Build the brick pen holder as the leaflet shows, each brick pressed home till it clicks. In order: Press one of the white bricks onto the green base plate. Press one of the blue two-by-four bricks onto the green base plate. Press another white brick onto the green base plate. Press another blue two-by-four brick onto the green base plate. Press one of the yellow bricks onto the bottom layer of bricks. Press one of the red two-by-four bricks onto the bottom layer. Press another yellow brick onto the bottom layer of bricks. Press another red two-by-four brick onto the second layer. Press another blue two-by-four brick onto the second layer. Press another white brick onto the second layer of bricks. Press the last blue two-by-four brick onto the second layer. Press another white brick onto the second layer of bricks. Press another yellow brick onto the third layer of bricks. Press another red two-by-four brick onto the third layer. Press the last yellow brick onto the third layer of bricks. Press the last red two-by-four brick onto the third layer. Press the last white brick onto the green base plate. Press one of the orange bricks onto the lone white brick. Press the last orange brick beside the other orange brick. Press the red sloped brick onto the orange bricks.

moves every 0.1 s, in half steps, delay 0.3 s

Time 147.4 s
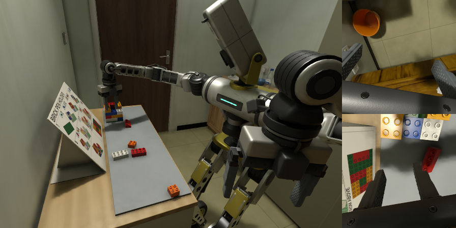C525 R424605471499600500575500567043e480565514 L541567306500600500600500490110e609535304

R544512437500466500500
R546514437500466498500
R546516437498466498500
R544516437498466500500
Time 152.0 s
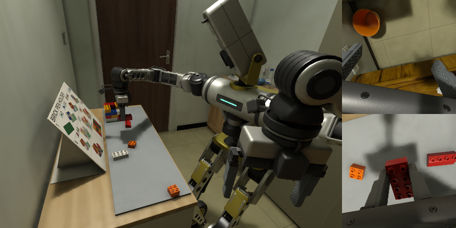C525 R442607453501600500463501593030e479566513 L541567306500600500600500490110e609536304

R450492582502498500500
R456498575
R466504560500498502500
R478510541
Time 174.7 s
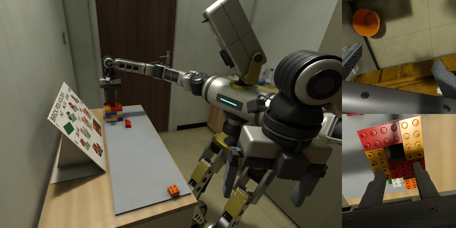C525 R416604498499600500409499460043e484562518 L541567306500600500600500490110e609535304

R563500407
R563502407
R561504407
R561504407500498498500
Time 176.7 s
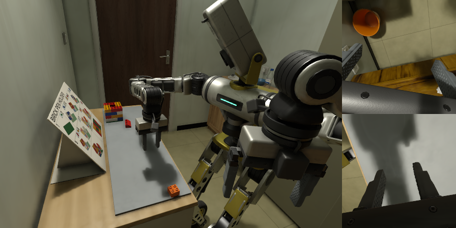C525 R486611395500600501410500456043e461569464 L541567306500600500600500490110e609535304

R556526416498498500500
R550526424
R542526439
R530526459
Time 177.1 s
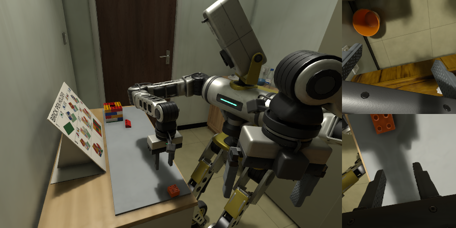C525 R497615377500600501410500456043e465572440 L541567306500600500600500490110e609535304

R516520476
R505508491
hold
R500500500
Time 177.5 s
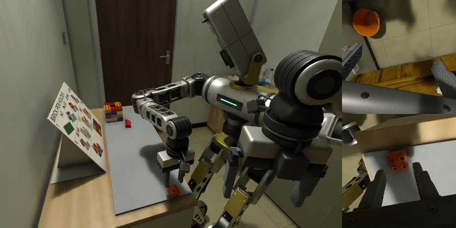C525 R507622363500600500410500456043e472574426 L541567306500600500600500490110e609535304

hold
R500510500
R498530500500498500500
R498536500
R500526500
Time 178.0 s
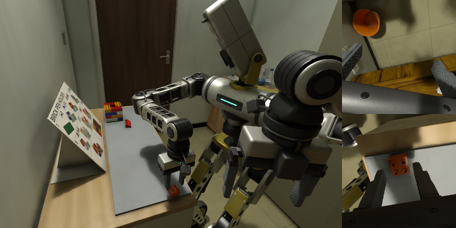C525 R507622362500600500410500456043e472575425 L541567306500600500600500490110e609535304

R500514500
hold
hold
R500500500500500500460
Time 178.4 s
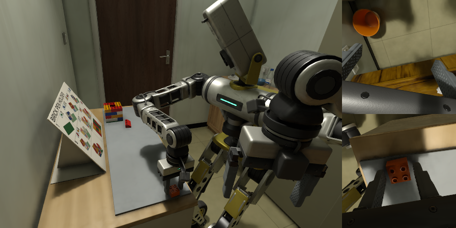C525 R507628362500600500411500455043e473578426 L541567306500600500600500490110e609535304

R500500500500500500460
R500500500500500500469
hold
R500498500
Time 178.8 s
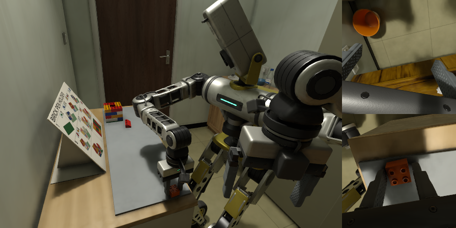C525 R507629362500600500411500455031e473578426 L541567306500600500600500490110e609535304

R498486504500506500500
R493472511500512500500
R481468530500518500500
R469468550500524500500
R457466569500526498500
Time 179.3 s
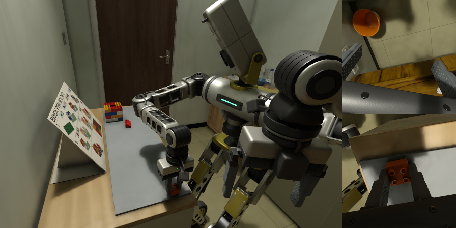C525 R507627363500600500409500458030e473578426 L541567306500600500600500490110e609535304

R450466582502524500500
R447470586502524500500
R447472588502524500500
R445474590502524500500
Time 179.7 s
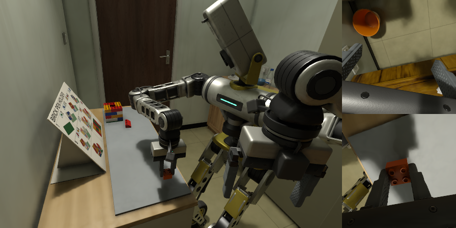C525 R499620375500600499403500474030e467575437 L541567306500600500600500490110e609535304

R445476588500524500500
R445476588500524500500
R447478590502524500500
R445480590502524500500
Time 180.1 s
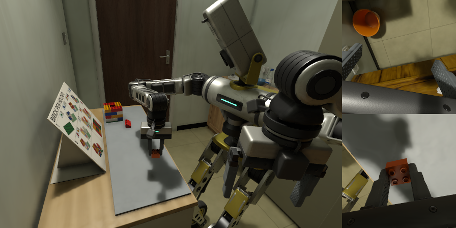C525 R489614393500600500400500490030e461572458 L541567306500600500600500490110e609535304

R445480588502526500500
R445480588502526500500
R445482588500524500500
R445484590500524500500
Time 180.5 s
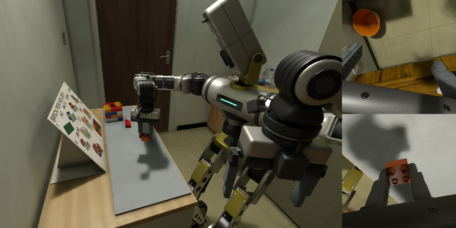C525 R475609415500600500401500512030e463569482 L541567306500600500600500490110e609535304

R445484590500524500500
R443484588502524500500
R443486588502524502500
R445488590500524502500
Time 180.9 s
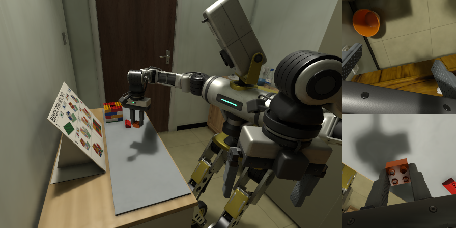C525 R463605435500600499405501530030e472565503 L541567306500600500600500490110e609535304

R445490592500524500500
R443490590502524500500
R443490588502524500500
R445494590500526502500
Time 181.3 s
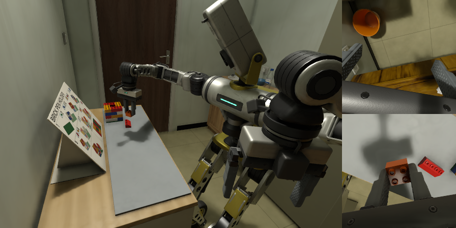C525 R451602455500600499412500548030e483562517 L541567306500600500600500490110e609535304

R445496592500526502500
R443498590500524500500
R443502588502524500500
R443506590502524502500
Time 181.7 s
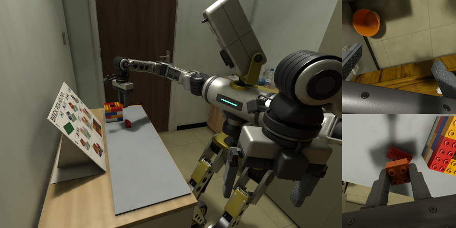C525 R438600475500600500423500564030e490560523 L541567306500600500600500490110e609535304

R445510590500524502500
R445518588500524502500
R446526584502524500500
R451538573502524500500
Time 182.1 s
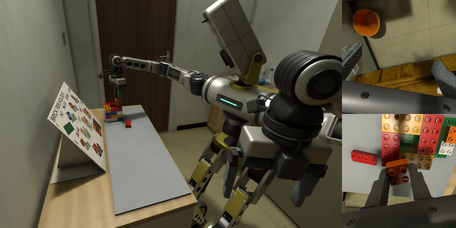C525 R426601496500600499436501577030e491559524 L541567306500600500600500490110e609535304

R460548559502524502500
R476550537502520502500
R488544515500516500500
R494530503500508500500
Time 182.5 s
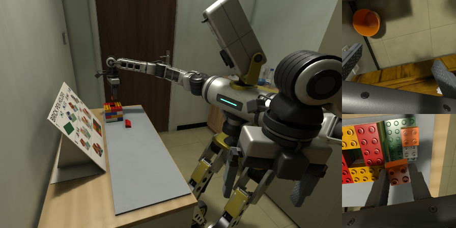C525 R415607514501600499452501588030e487561520 L541567306500600500600500490110e609535304

R500516500
R500506498
R500504498
hold
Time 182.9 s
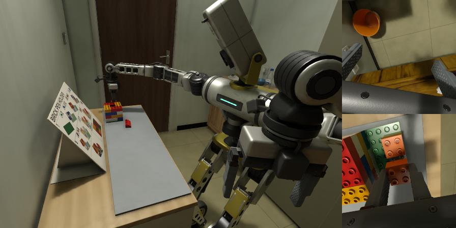C525 R413616517500600500460500592030e485563518 L541567306500600500600500490110e609535304

hold
hold
R500510500
R500520500
R498522500
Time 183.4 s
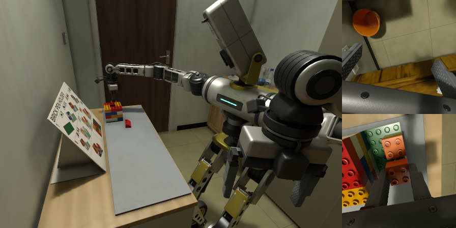C525 R413616517500600500460500592030e485563518 L541567306500600500600500490110e609535304

R498518500
R498514500
R500510498
R500512498
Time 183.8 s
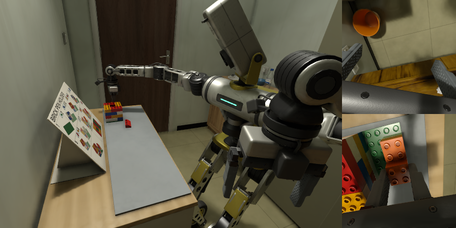C525 R413619517500600500460500592030e485563518 L541567306500600500600500490110e609535304

R500518500
R500524500
R500526500500500500500
R500514500
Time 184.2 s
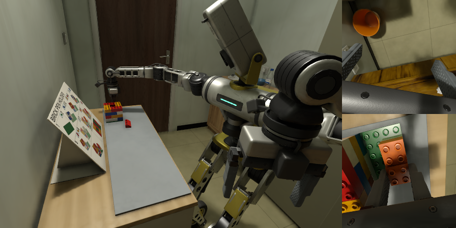C525 R412622517500600500460500592030e484564518 L541567306500600500600500490110e609535304

R500504500
R500502500
hold
hold
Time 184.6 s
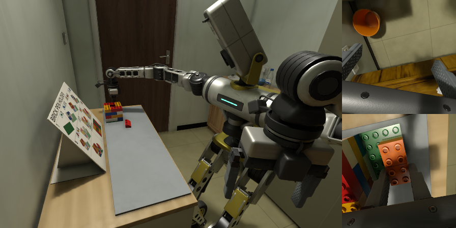C525 R412623517500600500461500592030e484564518 L542568306500600500600500490110e609535304

R500500500500500500510
hold
hold
hold
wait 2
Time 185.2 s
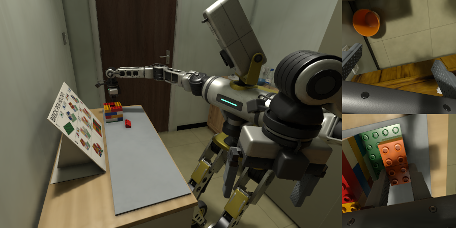C525 R412623517500600500461500592030e485564518 L541567306500600500600500490110e609535304

R500492500
R500478500
R500458500
R500440500
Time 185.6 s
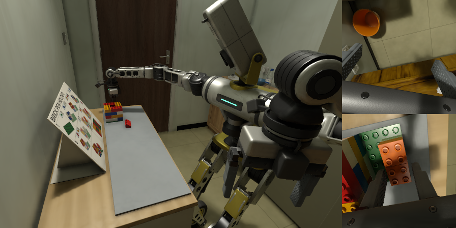C525 R412623517500600500460500592040e485564518 L541567306500600500600500490110e609535304

R508428501
R526426501500502498500
R545444489500504500500
R561476463500506500500
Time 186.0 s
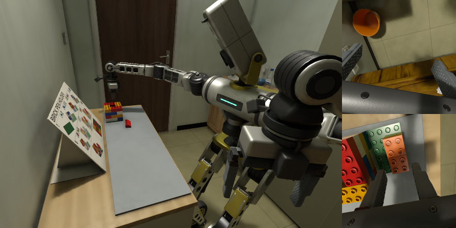C525 R412612517500600500460500592040e485563518 L541567306500600500600500490110e609535304

R569504445500506498535
R566522435500506498500
R559532431500506500500e532488519
R555536430498506498500e521496512
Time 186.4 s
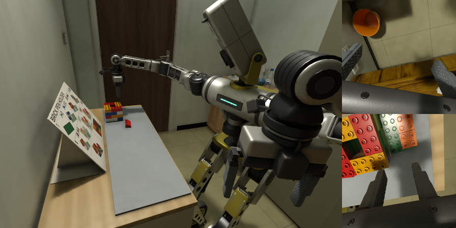C525 R421602513499600500463500593040e492558524 L541567306500600500600500490110e609535304

R549538427498506498500e513498507
R545542427500506500500e500500500
R539544428500506500500
R528544427498506498500
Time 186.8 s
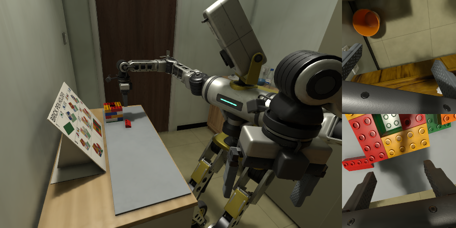C525 R436609497500600500468500595075e500555529 L541567306500600500600500490110e609535304

R515542436498506498500
R499532452
R493520471500502500500
R495508488
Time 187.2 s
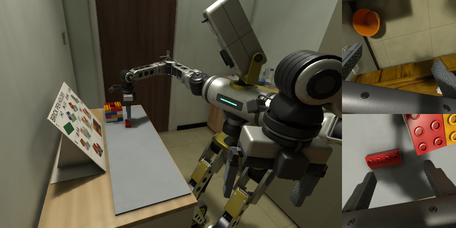C525 R443619481500600500472500596075e499556528 L541567306500600500600500490110e609535304

hold
hold
R500520500
R500536500
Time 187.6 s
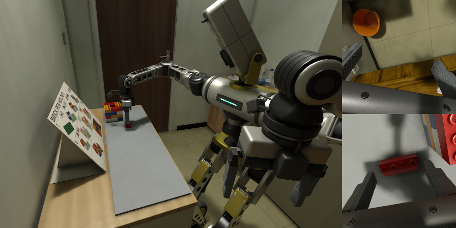C525 R443623475500600500474500597075e494558525 L541567306500600500600500490110e609535304

R500532500
R500520500
hold
R500502500
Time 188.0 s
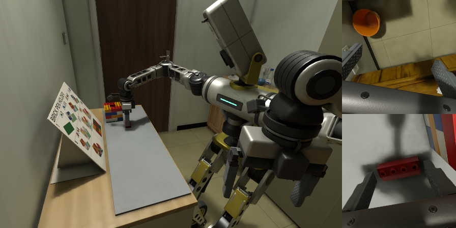C525 R443627475500600500474500596075e493559525 L541567306500600500600500490110e609535304

hold
R500500500500500500460
R500500500500500500460
R500500500500500500460
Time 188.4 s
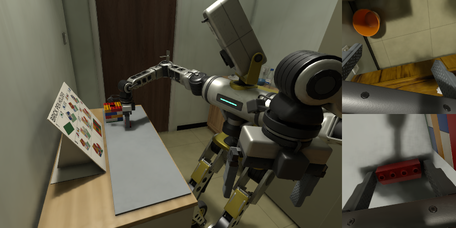C525 R443629475500600500474500596075e493559525 L541567306500600500600500490110e609535304

R500500500500500500490
R500492502500496500490
R504478504500486500490
R509466511500476500500
R514458521500468500500
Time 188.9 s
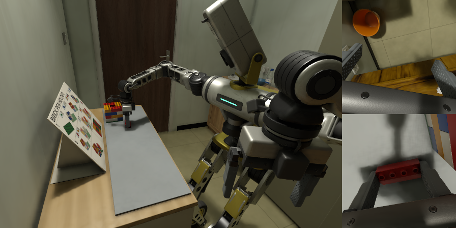C525 R443629475500600500474500596062e493559525 L541567306500600500600500490110e609535304

R515454527500464500500
R513454531500464500500
R508454533500464500500
R502458538500464498500
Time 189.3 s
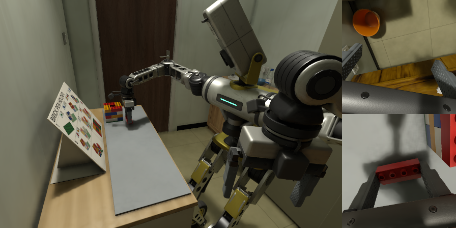C525 R444622478500600500458500591062e496557527 L541567306500600500600500490110e609535304

R494464543500464498500e521498510
R489468547500464500500e517504508
R485472548500464500500e515498506
R481476548500464500500e508494503
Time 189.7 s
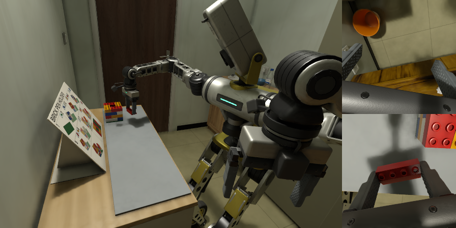C525 R446612485500600500434500576062e503553530 L541567306500600500600500490110e609535304

R475482547502464500500e500500500
R469486546500464500500e492504497
R466492544500462500500e487506495
R464496544500462502500
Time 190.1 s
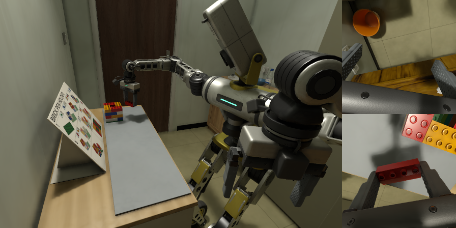C525 R443606496500600499416501555062e506553532 L541567306500600500600500490110e609535304

R460500542502464502500
R458504539502464500500
R455508535500464500500
R453510531500464502500
